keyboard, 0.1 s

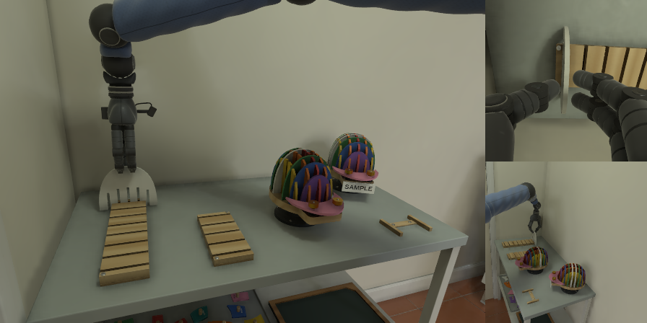R -304 277 759, 1 100 -5, 31 -5 -95, 14, tips 0 -19 177, 15 17 178, -15 18 178. Camera 1216, 2 32 95, 100 -5 0

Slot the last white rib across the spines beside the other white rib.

-
